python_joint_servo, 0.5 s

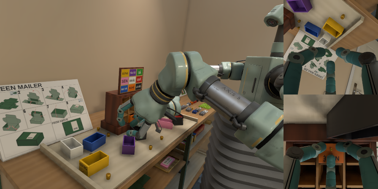R joints 88 2 -126 94 72 -110 109, 606 -53 79, 78 -33 -53, 58 70 42, 21, tips 0 -19 147, 17 10 147, -15 9 146. L joints 43 70 -24 111 108 -88 6, 522 381 240, 55 -31 -77, -45 67 -59, 24, tips 0 20 147, 17 -10 147, -17 -10 147. Torso joints 374. Base. Camera 388 837 456, 22 -95 -24, -97 -24 9
right.servo_j([1.543, 0.030, -2.197, 1.643, 1.250, -1.925, 1.909])
right.gripper.move(0.021)
right.move_thumb(0.000, -0.019, 0.147)
right.move_index(0.017, 0.010, 0.147)
right.move_middle(-0.015, 0.009, 0.146)
left.servo_j([0.743, 1.230, -0.423, 1.941, 1.880, -1.539, 0.102])
left.gripper.move(0.024)
left.move_thumb(0.000, 0.020, 0.147)
left.move_index(0.017, -0.010, 0.147)
left.move_middle(-0.017, -0.010, 0.147)
torso.move(0.374)
base.move(0.000, 0.000, 0.000)

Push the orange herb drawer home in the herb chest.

right.servo_j([1.539, 0.050, -2.190, 1.602, 1.207, -1.864, 1.840])
right.move_middle(-0.016, 0.010, 0.146)
left.servo_j([0.741, 1.230, -0.422, 1.940, 1.879, -1.538, 0.100])
left.gripper.move(0.023)
left.move_thumb(0.000, 0.020, 0.146)
